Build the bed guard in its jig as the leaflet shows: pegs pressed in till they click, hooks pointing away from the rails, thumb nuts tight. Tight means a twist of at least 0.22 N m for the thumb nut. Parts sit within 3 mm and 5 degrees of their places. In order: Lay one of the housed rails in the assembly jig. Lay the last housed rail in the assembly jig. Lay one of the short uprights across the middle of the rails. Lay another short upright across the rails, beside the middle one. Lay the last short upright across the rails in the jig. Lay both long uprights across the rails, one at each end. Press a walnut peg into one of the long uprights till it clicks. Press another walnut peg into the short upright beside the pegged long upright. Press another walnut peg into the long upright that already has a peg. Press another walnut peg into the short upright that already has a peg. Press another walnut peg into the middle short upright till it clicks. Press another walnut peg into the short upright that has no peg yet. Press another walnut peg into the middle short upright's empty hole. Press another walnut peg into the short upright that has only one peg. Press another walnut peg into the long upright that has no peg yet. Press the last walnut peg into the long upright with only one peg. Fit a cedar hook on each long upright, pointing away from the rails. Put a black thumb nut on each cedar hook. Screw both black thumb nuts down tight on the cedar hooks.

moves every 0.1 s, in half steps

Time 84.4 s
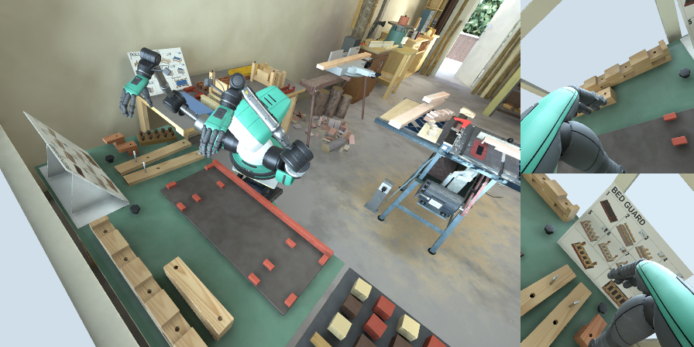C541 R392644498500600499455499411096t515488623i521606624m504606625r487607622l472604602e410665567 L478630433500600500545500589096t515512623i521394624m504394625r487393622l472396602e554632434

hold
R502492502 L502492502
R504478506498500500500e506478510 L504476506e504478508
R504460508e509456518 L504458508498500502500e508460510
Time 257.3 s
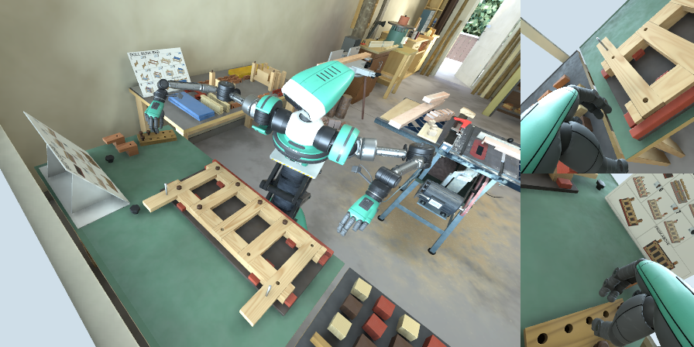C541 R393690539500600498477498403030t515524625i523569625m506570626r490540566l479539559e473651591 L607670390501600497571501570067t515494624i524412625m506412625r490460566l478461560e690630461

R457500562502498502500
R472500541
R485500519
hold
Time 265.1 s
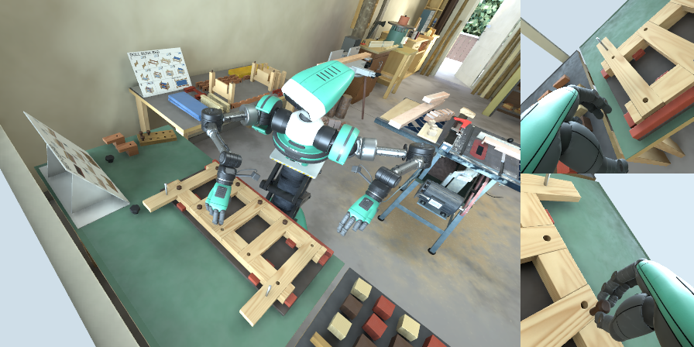C541 R492686398499600499478499402013t515534624i523562625m506561625r490543556l478542551e468647501 L607670390501600497571501570067t515494624i524412625m506412625r490460566l478461560e690630461

R504504494500500498500
R508508490500500496500
R512510489500500494500
R512510491500500494500
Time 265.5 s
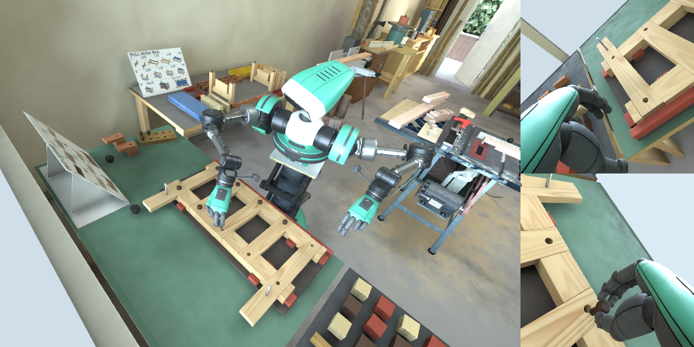C541 R493687396502600499478500402013t515534624i523562625m506561625r490543556l478542551e469648500 L607670390501600497571501570067t515494624i524412625m506412625r490460566l478461560e690630461

R506508494
R500508498
R498508498
R498510498t501513496i499491497m501494498
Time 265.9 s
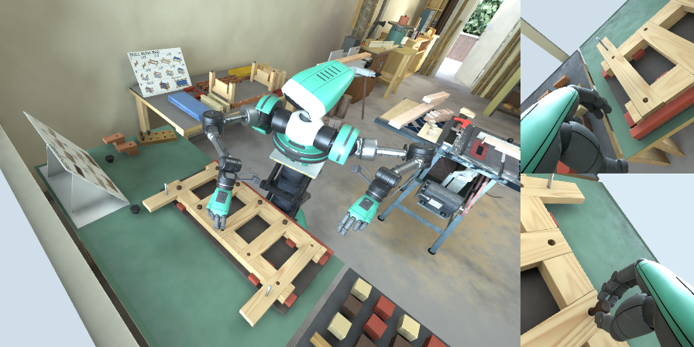C541 R494689395503600500478500402013t515534624i523562625m506561625r490543556l478542551e469649499 L607670390501600497571501570067t515494624i524412625m506412625r490460566l478461560e690630461

R500510500
R502510500
hold
hold
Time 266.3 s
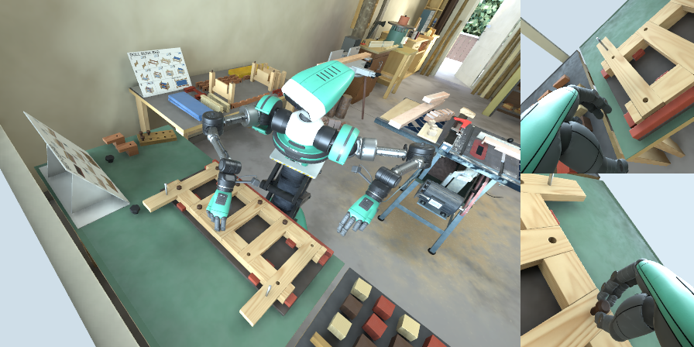C541 R494691395503600500478500402013t515533624i524561625m507561625r490543556l478542551e469650499 L607670390501600497571501570067t515494624i524412625m506412625r490460566l478461560e690630461

hold
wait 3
R502498502
hold
hold
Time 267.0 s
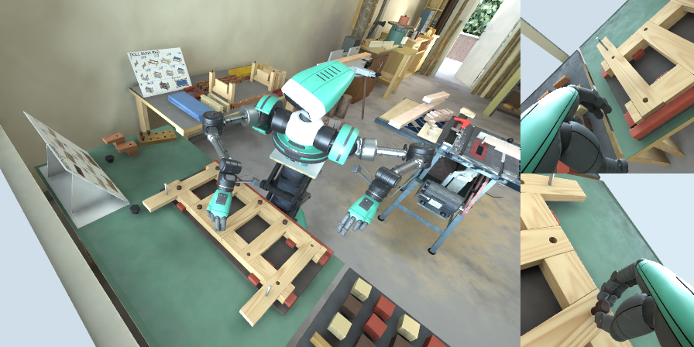C541 R494691395503600500478500402013t515533624i524561625m507561625r490543556l478542551e469650499 L607670390501600497571501570067t515494624i524412625m506412625r490460566l478461560e690630461

hold
R500506500t503522492i498487495m499490496r500500501
R500510500t503521493i498488496
R500510500t501507498i499496499m500497499r500499500
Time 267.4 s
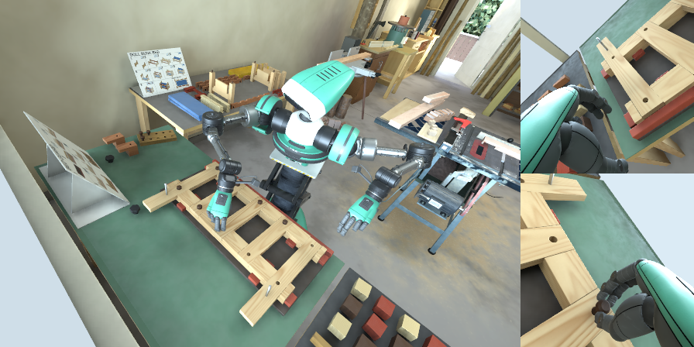C541 R494692395503600499478500402012t515534624i524561625m507561625r490543556l478542551e469650499 L607670390501600497571501570067t515494624i524412625m506412625r490460566l478461560e690630461

Rt500499500i500501500m500501500r500500499
Rt500498500i500502500m500502500
Rt500498500i500502500m500503500
Rt500498500i500503500m500503500
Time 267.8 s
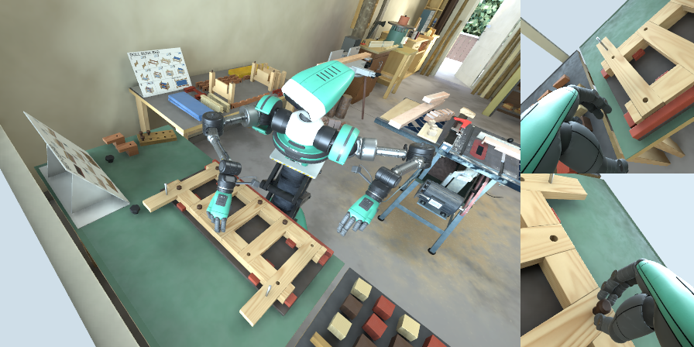C541 R494693395503600500478500402018t515531624i524563625m507563625r490543556l478542551e469651499 L607670390501600497571501570067t515494624i524412625m506412625r490460566l478461560e690630461

hold
Ri500501500
R500496500t500497500i500502500m500502500r500500503l501498502
R500486500t500494500i500505500m500505500r500499503l500499502
R500476498r500498507l501498505
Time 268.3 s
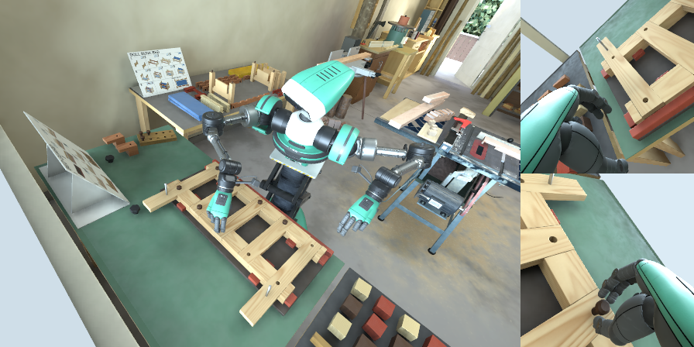C541 R494691395503600500478500402027t515526624i524568625m507568625r490542559l478540553e469650499 L607670390501600497571501570067t515494624i524412625m506412625r490460566l478461560e690630461

R497474488500500502500r500499504l500499504
R495480476500500506500
R493492470500500506500r500500502l500500502e519488477
R495506474500500506500
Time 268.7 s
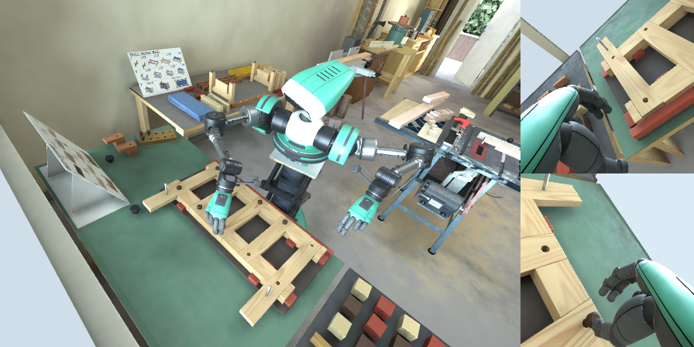C541 R493688390500600500478500402031t515524624i524570625m507570625r490541563l478539557e472648495 L607670390501600497571501570067t515494624i524412625m506412625r490460566l478461560e690630461

R497518486r500500502l501500502
R498524496t501500500r500500502
R498532500
R498536500r500499501l500500501
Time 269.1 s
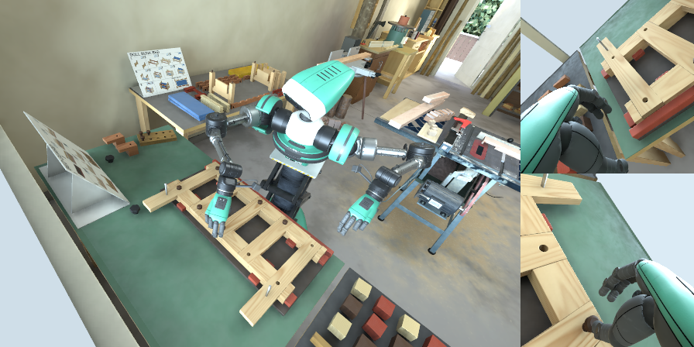C541 R493690389499600499478499402034t514520624i524570625m507570625r490541565l479539559e473649494 L607670391501600497571501570067t515494624i524412625m506412625r490460566l478461560e690630461

R498538500t502503500r500499501
R498538498t502506500
Rt503507500
Rt503508500
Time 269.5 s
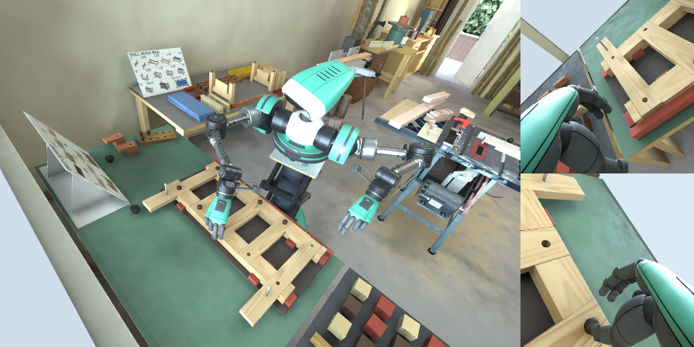C541 R493693389499600500478500402037t513518625i524570625m507570625r490540566l478539559e474650494 L607670391501600497571501570067t515494624i524412625m506412625r490460566l478461560e690630461

Rt503510499
Rt504511499
Rt504512499
R496510498t504512499
R496500498t504513498
R490484506t504513498
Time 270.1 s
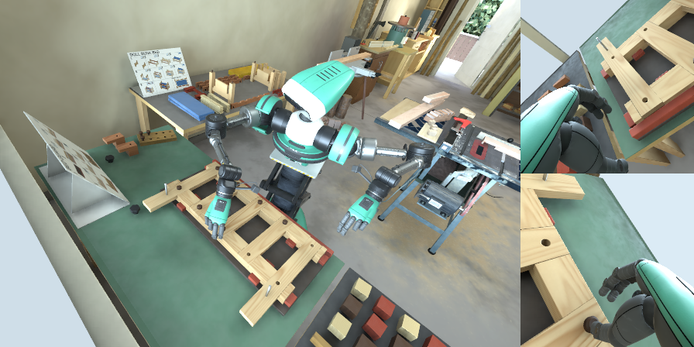C541 R493693389499600501478500402034t515521625i524570625m507570625r490540566l478539559e473650494 L607670391501600497571501570067t515494624i524412625m506412625r490460566l478461560e690630461

R481470521t503514498
R464470547498500500500t501504499
R449478570t498495501e453490570
R438490586t498492501e448494586
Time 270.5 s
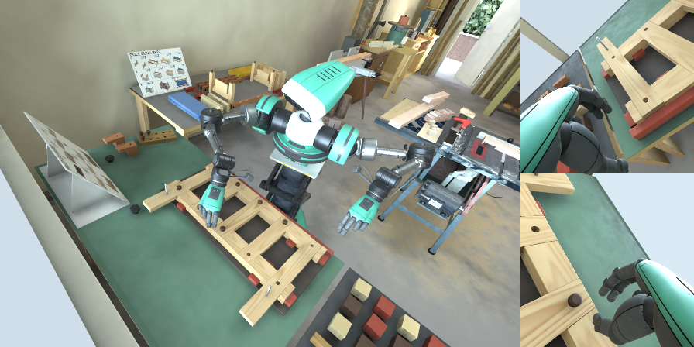C541 R486688397499600499478499402025t517530623i524570625m507570625r490540566l478539559e467649503 L607670390501600497571501570067t515494624i524412625m506412625r490460566l478461560e690630461

R434496591t498494501e452498594
R432502593e458506596
R430500593e466504599
R432502593e474506599
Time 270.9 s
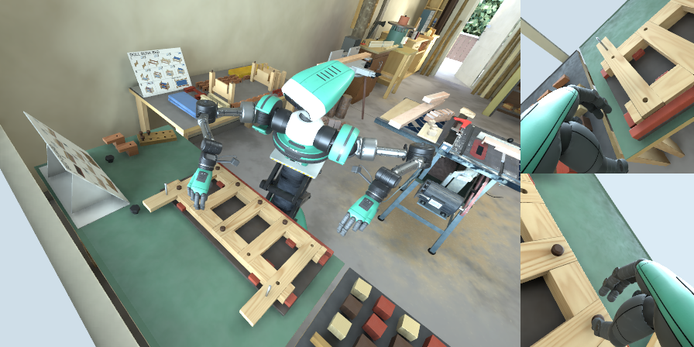C541 R471688418499600499478499402030t515524624i524570625m507570625r490540566l478539559e458649523 L607670390501600497571501570067t515494624i524412625m506412625r490460566l478461560e690630461

R432500593e482504599
R432500593e488502602
R432500593
R432502593
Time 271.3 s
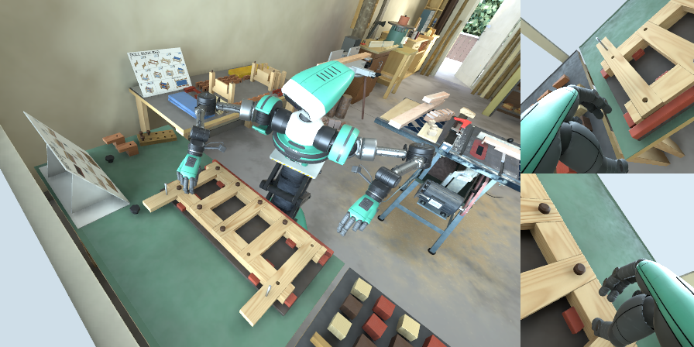C541 R458688435499600499478499402030t515524624i524570625m507570625r490540566l478539559e455650543 L607670390501600497571501570067t515494624i524412625m506412625r490460566l478461560e690630461

R432498593
R432500593
R432500591
R432502591
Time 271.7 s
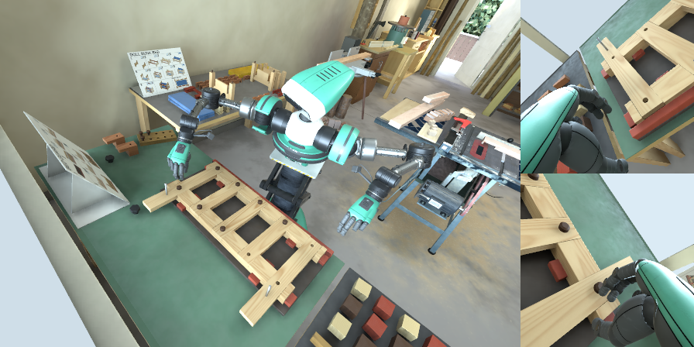C541 R443688456499600499478499402030t515524624i524570625m507570625r490540566l478539559e458650561 L607670390501600497571501570067t515494624i524412625m506412625r490460566l478461560e690630461

R432502591
R432502593
R432502593
R432502593
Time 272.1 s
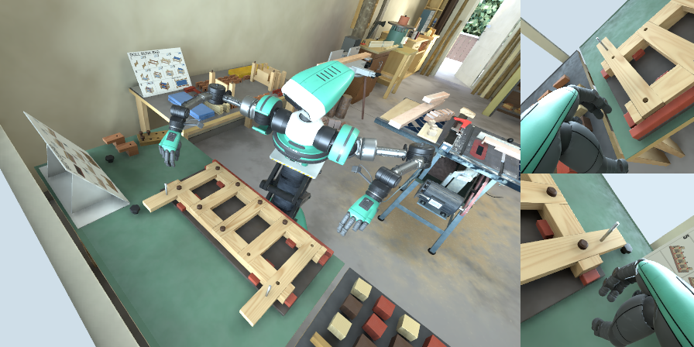C541 R429688475499600499478499402030t515524624i524570625m507570625r490540566l478539559e463649576 L607670390501600497571501570067t515494624i524412625m506412625r490460566l478461560e690630461

R432502591
R432500591
R432500591
R432502593500500500500e517508527
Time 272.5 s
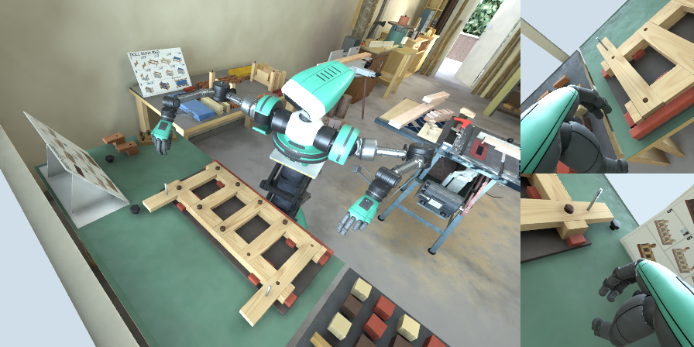C541 R415689494499600499478499402030t515524624i524570625m507570625r490540566l478539559e468648584 L607670390501600497571501570067t515494624i524412625m506412625r490460566l478461560e690630461

R432502593
R432502591
R434504591
R434502591
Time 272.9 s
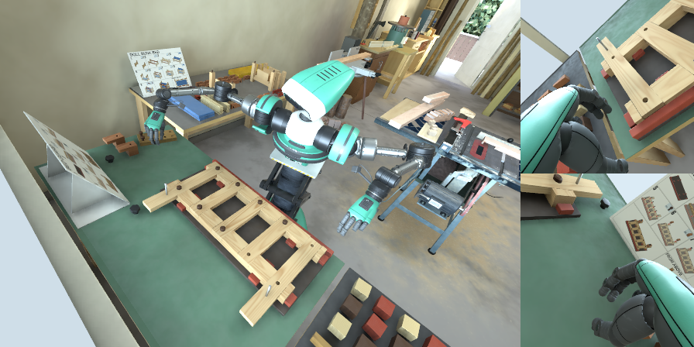C541 R401689513499600499478498402030t515524624i524570625m507570625r490540566l478539559e470650587 L607670390501600497571501570067t515494624i524412625m506412625r490460566l478461560e690630461

R432500591
R432500591
R432502589
R434502587
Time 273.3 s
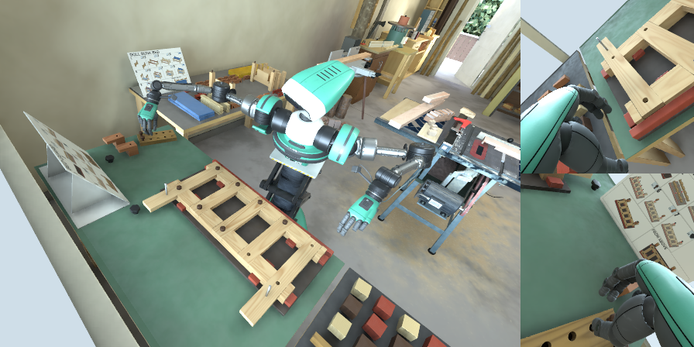C541 R387690532499600498478498402031t515524624i524570625m507570625r490540566l478539559e468650584 L607670390501600497571501570067t515494624i524412625m506412625r490460566l478461560e690630461

R441500580
R455500562
R470500541
R485500521
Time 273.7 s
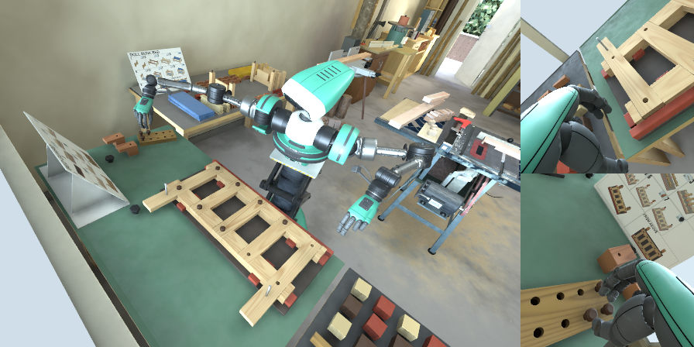C541 R379690543499600498478498402031t515524624i524570625m507570625r490540566l478539559e463649576 L607670390501600497571501570067t515494624i524412625m506412625r490460566l478461560e690630461

hold
hold
hold
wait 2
R498500498
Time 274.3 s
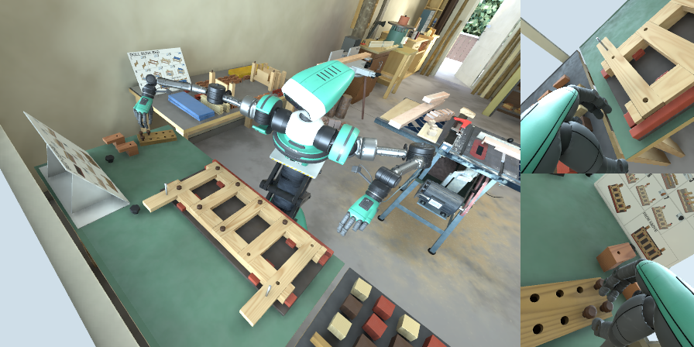C541 R379690544499600499478499402031t515524624i524570625m507570625r490540566l478539559e463649576 L607670390501600497571501570067t515494624i524412625m506412625r490460566l478461560e690630461

hold
hold
hold
R500514500
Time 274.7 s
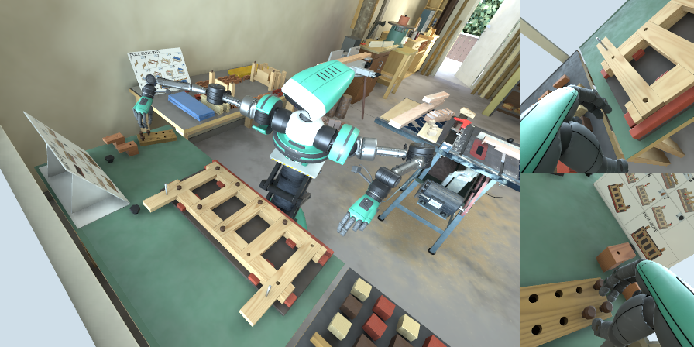C541 R378690544499600499478499402031t515524624i524570625m507570625r490540566l478539559e463649575 L607670390501600497571501570067t515494624i524412625m506412625r490460566l478461560e690630461

R498528500
R498540500
R500542500
R500534502
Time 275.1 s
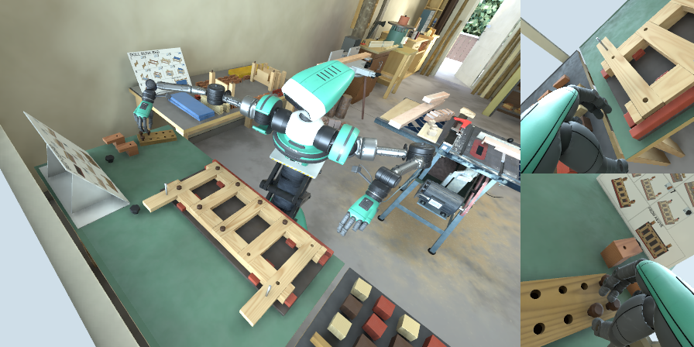C541 R378697543499600499478499402031t515524624i524570625m507570625r490540566l478539559e463650575 L607670390501600497571501570067t515494624i524412625m506412625r490460566l478461560e690630461

R500522502
R500512500
hold
hold
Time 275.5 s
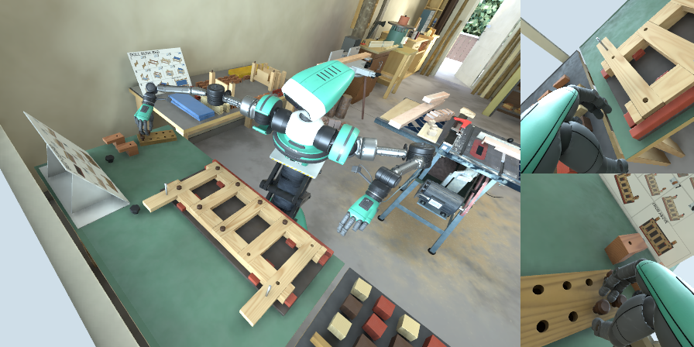C541 R378701544499600499478499402031t515524624i524570625m507570625r490540566l478539559e463650575 L607670390501600497571501570067t515494624i524412625m506412625r490460566l478461560e690630461

Rt500503500i499497500m499497500
Rt500509500i499492500m499491500
Rt500511500i500488500m500488500
Rt500504499i500498499m500498499
Rt500508498i500497499m500497498r500500498l501500498
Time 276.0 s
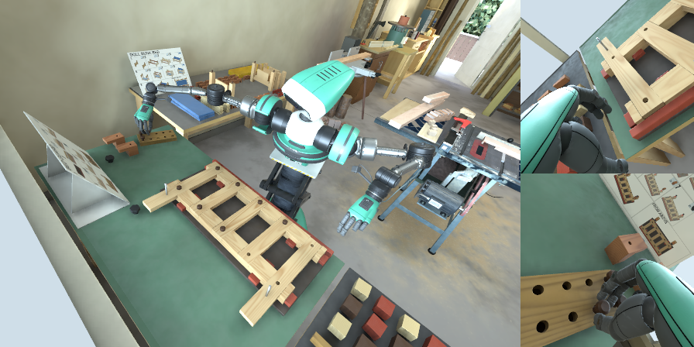C541 R378701544499600499478499402015t515531625i524562626m506561626r490540566l478539559e463650575 L607670390501600497571501570067t515494624i524412625m506412625r490460566l478461560e690630461

Rt501514495i499496498m500496497r500500497
Ri499493498m500494498l501500497
Rm500494498r500500497
Rr500500497l501500498
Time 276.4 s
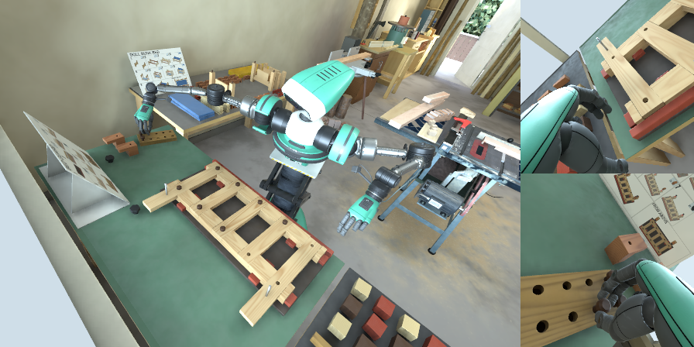C541 R378701544499600499478499402013t515534624i524563625m506562625r490540563l479539557e463650575 L607670390501600497571501570067t515494624i524412625m506412625r490460566l478461560e690630461

Rt501511497l500500498
Rr500500497l500500498
hold
Rr500501497l500501498
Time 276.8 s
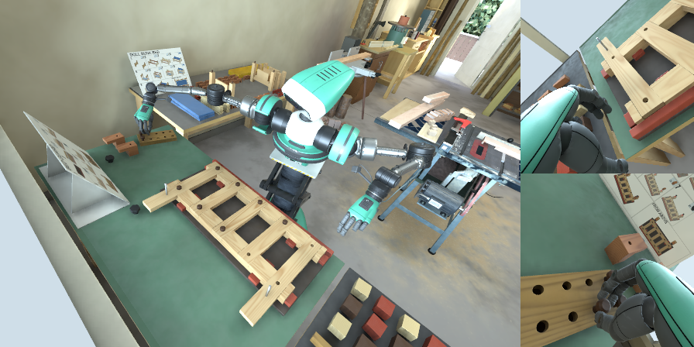C541 R378701544499600499478499402013t515534624i524563625m507562625r490540559l479539554e463650575 L607670390501600497571501570067t515494624i524412625m506412625r490460566l478461560e690630461

L502500498
R500492500 L512500493
R500484500r500501498l500501498 L527500485
R504470496 L547498474
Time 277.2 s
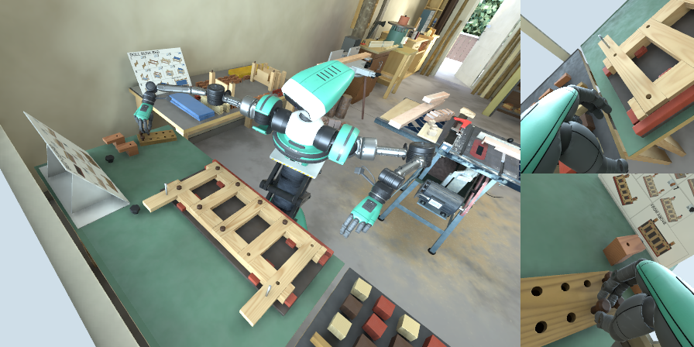C541 R378699543499600499478499402013t515534624i524563625m507562625r490541557l478541552e463650575 L610670389501600497571501570067t515494624i524412625m506412625r490460566l478461560e690629462

R510460488 L561498467
R527460467r499502499 L557500468
R544468448 L541500478
R559480430e528502547 L520500489
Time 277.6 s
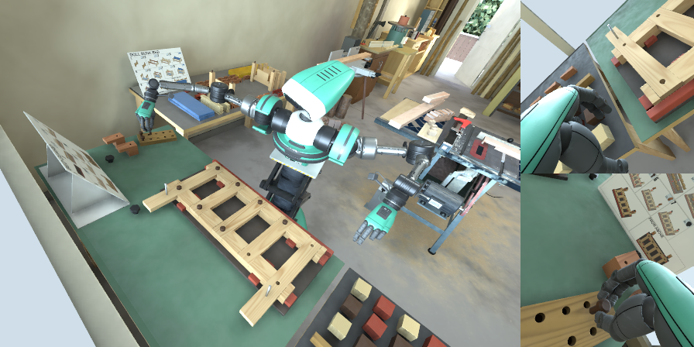C541 R384691536498600499478499402013t515534624i524563625m507562625r490543556l478541551e466649581 L621670383501600497571501570067t515494624i524412625m506412625r490460566l478461560e691629465

R565488419e526506539
R570492413498500498500 L500500500
R572492413
R574492413
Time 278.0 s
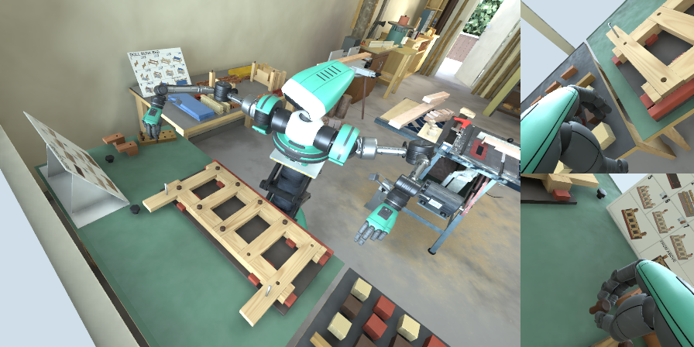C541 R399690518499600499478499402013t515534624i524563625m507562625r490543556l478541551e470650587 L621670383501600497571501570067t515494624i524412625m506412625r490460566l478461560e691629465

R574492413
R572492413
R572492413
R572492411
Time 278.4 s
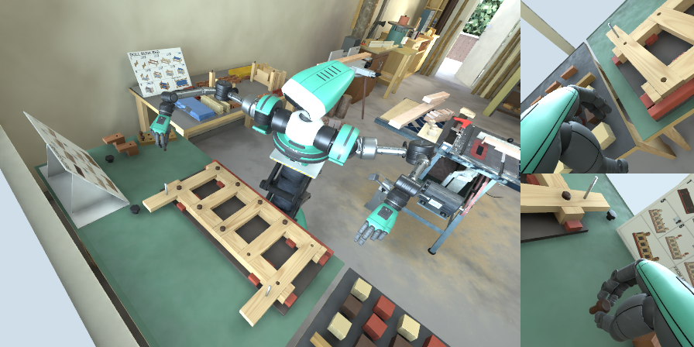C541 R414688500499600499478499402013t515534624i524563625m507562625r490543556l478541551e471649588 L621670383501600497571501570067t515494624i524412625m506412625r490460566l478461560e691629465

R572492413
R572492413
R572494413
R572492413
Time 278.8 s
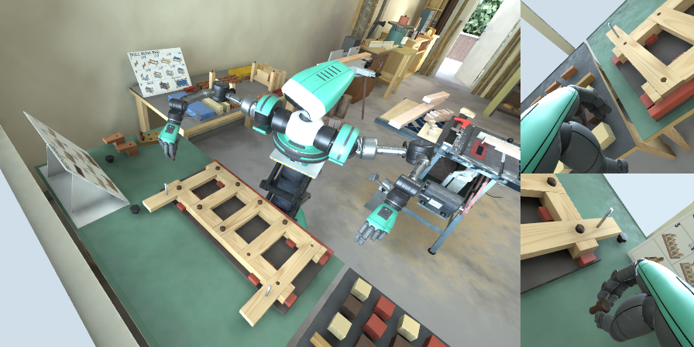C541 R428687482499600499478499402013t515534624i524563625m507562625r490543556l478541551e467648583 L621670383501600497571501570067t515494624i524412625m506412625r490460566l478461560e691629465

R572492413
R572492413
R572492413
R572492413
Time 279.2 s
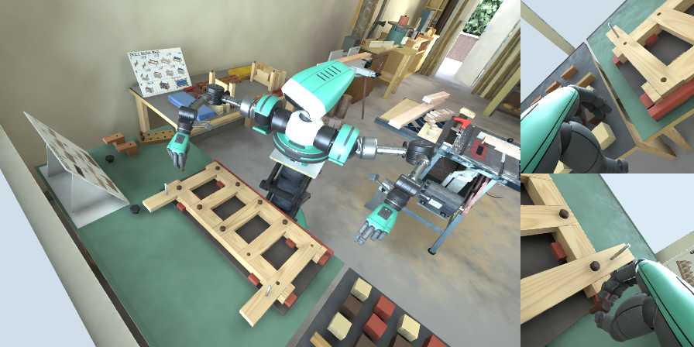C541 R441685466499600499478499402013t515534624i524563625m507562625r490543556l478541551e461649572 L621670383502600497571501570067t515494624i524412625m506412625r490460566l478461560e691629465

R572494413e471502429
R572494413
R572492413
R574496413
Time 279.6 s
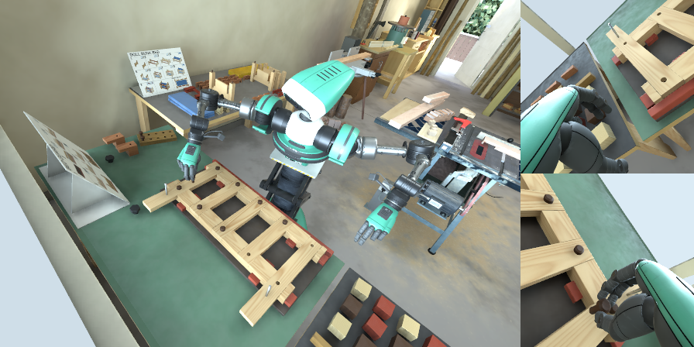C541 R458684446500600499478499402013t515534624i524563625m507562625r490543556l478541551e456650556 L621670383502600497571501570067t515494624i524412625m506412625r490460566l478461560e691629465

R572496413
R572496413e496494404
R572496413
R572494413
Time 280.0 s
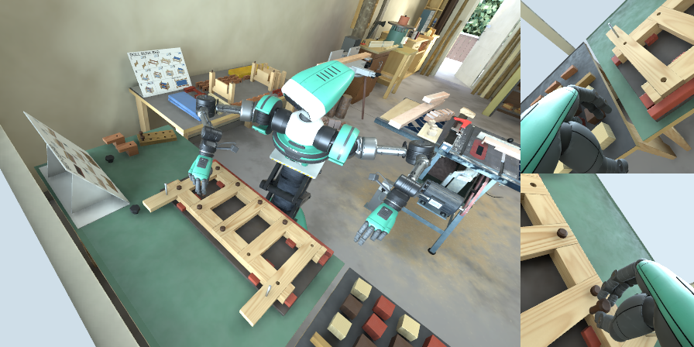C541 R473683428500600499478499402013t515534624i524563625m507562625r490543556l478541551e455649536 L621670383502600497571501570067t515494624i524412625m506412625r490460566l478461560e691629465

R572494413t502511496m499493497l500501500
R572496415
R574496413498500502500e534490401
R572496413e540488406
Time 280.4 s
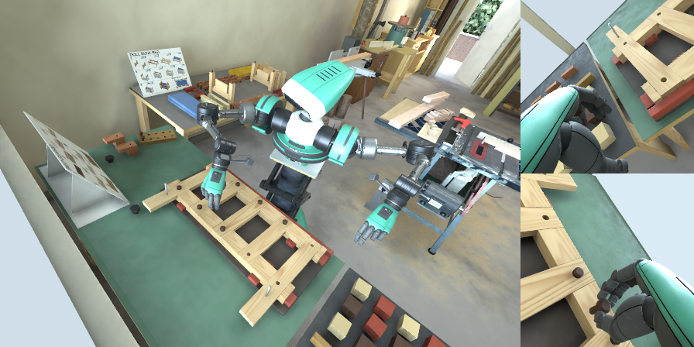C541 R486683412500600500478500402013t516534624i524563625m506561624r490543556l478542551e460648515 L621670383502600497571501570067t515494624i524412625m506412625r490460566l478461560e691629465

R572494413e548488406
R572500415e556496406
R572500413e564494411
R572506413e572496415
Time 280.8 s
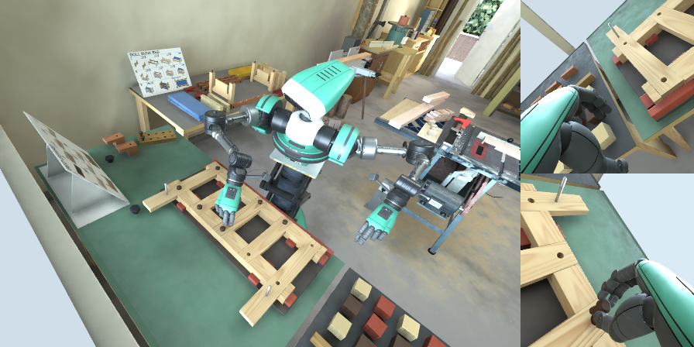C541 R502682392499600500478500402013t516534624i524562625m506561624r490543556l478542551e472646496 L621670383502600497571501570067t515494624i524412625m506412625r490460566l478461560e691629465

R570508415
R565510421
R557512428
R542512448
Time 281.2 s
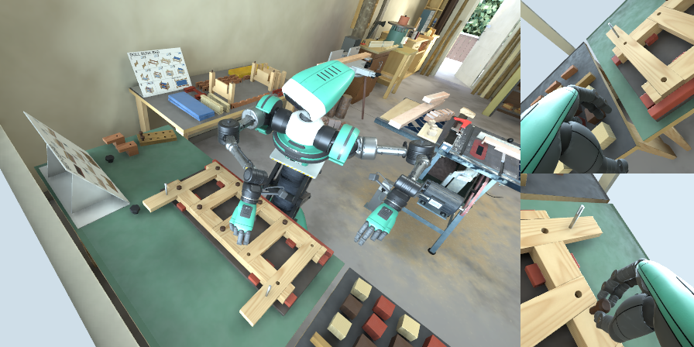C541 R515685376500600500478500402013t516534624i524563625m506561624r490543556l478542551e489647481 L621670383502600497571501570067t515494624i524412625m506412625r490460566l478461560e691629465

R525510469 L500498500
R508506488
Rt500511497m500495498
R498500500
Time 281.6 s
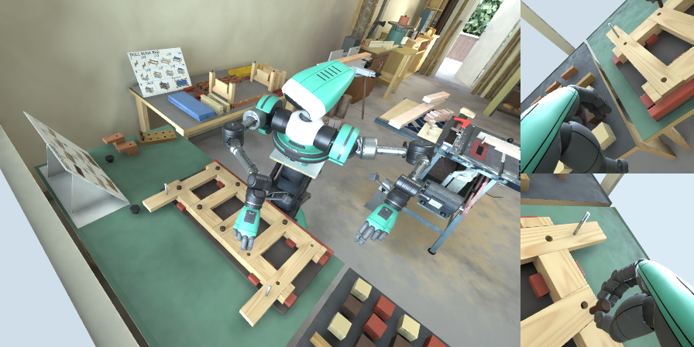C541 R517686374499600499478499402013t516534624i524562625m506561624r490543556l478542551e494647478 L621670383501600497571501570067t515494624i524412625m506412625r490460566l478461560e691629465

hold
R500500498
R506506494500500498500
R512512489502500496500
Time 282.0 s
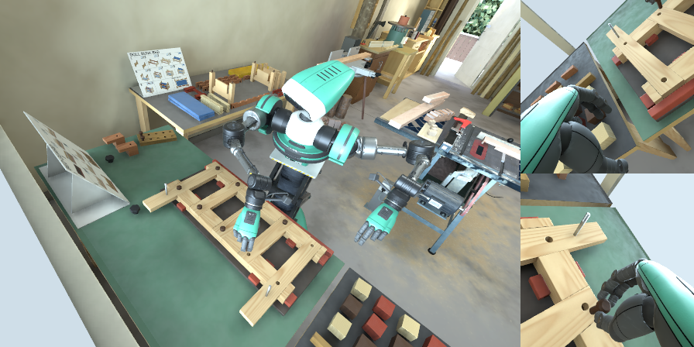C541 R518686373500600499478499402013t516534624i524562625m506561624r490543556l478542551e494648478 L621670382501600497571501570067t515494624i524412625m506412625r490460566l478461560e691629465

R512512489
R508510492502500498500
R502508496
R498510498
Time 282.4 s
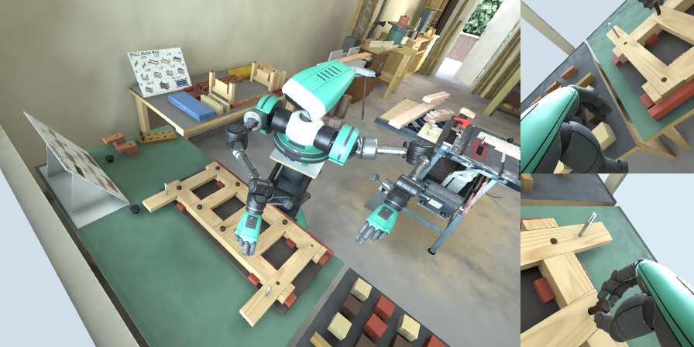C541 R520689371502600501478501402013t516534624i524562625m506561624r490543556l478542551e498649476 L621670382501600497571501570067t515494624i524412625m506412625r490460566l478461560e691629465

R498512500
R502512500
R502508500
hold
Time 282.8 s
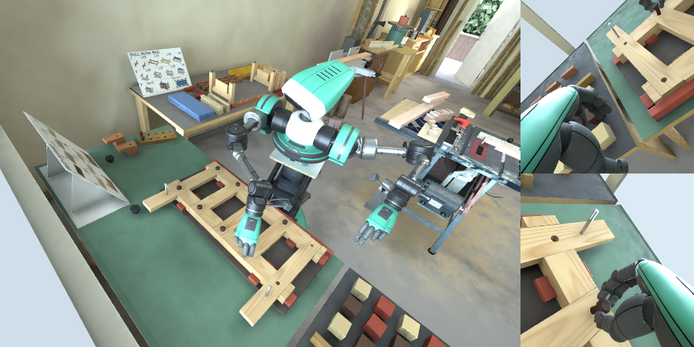C541 R520691371502600500478501402013t516534624i524562625m506561624r490543556l478542551e498650476 L621670382501600497571501570067t515494624i524412625m506412625r490460566l478461560e691629465

hold
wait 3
R502498502
hold
Rt499511497
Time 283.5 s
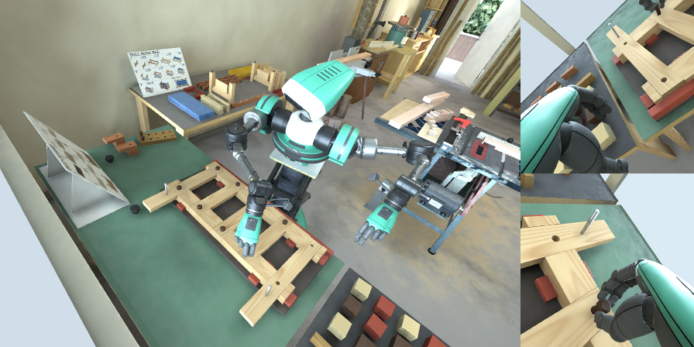C541 R520691371501600500478501402013t516534624i524562625m506561624r490543556l478542551e498650476 L621670382501600497571501570067t515494624i524412625m506412625r490460566l478461560e691629465

hold
hold
R500504500t502521492i498489497m500490496r500500501l501499501
R500510500
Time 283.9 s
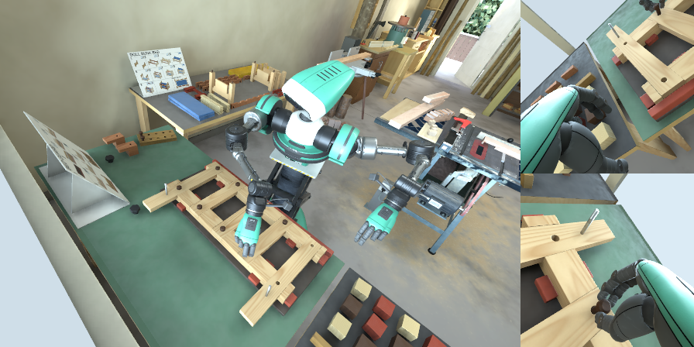C541 R520692371501600500478501402012t515534624i524561625m506561624r490543556l478542551e498650476 L621670382501600497571501570067t515494624i524412625m506412625r490460566l478461560e691629465

Rt501507498i499497499m500497499r500499500l501500500
Rt500499500i500501500m500501500r500500499l500501499
Rt500498500i500502500m500502500
Rt500498500i500502500m500502500
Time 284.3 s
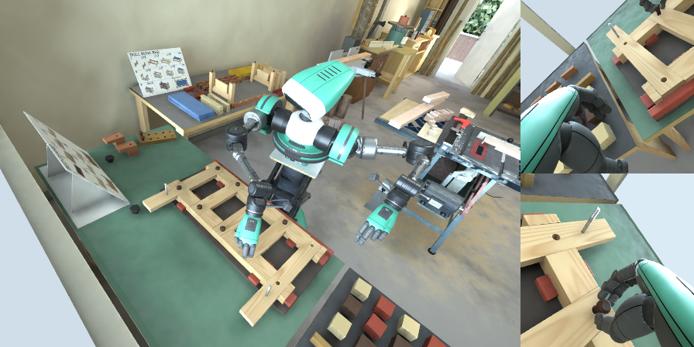C541 R520693371501600500478501402016t515532624i524564625m506563625r490543556l478542551e498650476 L621670383501600497571501570067t515494624i524412625m506412625r490460566l478461560e691629465

hold
R500498500t500498500i500502500m500502500
R500486500t500493500i500505500m500505500r500498502l501498502
R498476498m500506500r500498506l501497504
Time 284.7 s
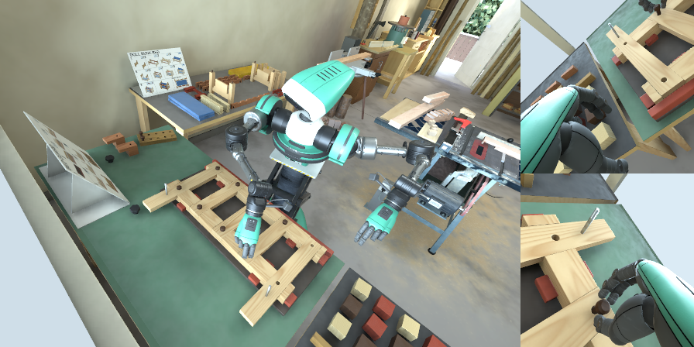C541 R520691371502600500478501402024t515527624i524567625m506566625r490542557l478541552e498650476 L621670382501600497571501570067t515494624i524412625m506412625r490460566l478461560e691629465

R497474488r500500505l500498503
R495480478498500502500r500499503l500499506
R495492472498500504500i500501500r500500502
R495504472498500504500r500500502
